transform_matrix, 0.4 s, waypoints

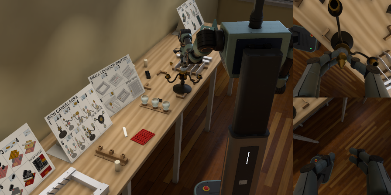R 464 -216 280, 35 2 -94, 32 -94 10, 35, tips 0 -26 146, 12 26 147, -12 25 146. L 634 248 206, 0 -1 -100, 97 22 0, 19, tips 0 19 146, 12 -15 147, -12 -18 147. Base. Camera -1676 670 1424, 84 -6 -54, -7 -100 0
right matrix: 0.879 0.320 0.353 0.464 0.334 -0.942 0.021 -0.216 0.339 0.099 -0.935 0.280; gripper: 0.035; thumb: 0.000 -0.026 0.146; index: 0.012 0.026 0.147; middle: -0.012 0.025 0.146
left matrix: -0.224 0.975 -0.003 0.634 0.975 0.224 -0.005 0.248 -0.004 -0.004 -1.000 0.206; gripper: 0.019; thumb: 0.000 0.019 0.146; index: 0.012 -0.015 0.147; middle: -0.012 -0.018 0.147
base: 0.000 0.000 0.000

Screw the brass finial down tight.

right matrix: 0.878 0.323 0.354 0.465 0.338 -0.941 0.021 -0.217 0.340 0.101 -0.935 0.279; thumb: 0.000 -0.027 0.145; index: 0.012 0.026 0.146
left matrix: -0.784 0.621 -0.002 0.635 0.621 0.784 0.001 0.247 0.003 0.000 -1.000 0.206; gripper: 0.032; thumb: 0.000 0.025 0.146; index: 0.012 -0.026 0.146; middle: -0.012 -0.023 0.146
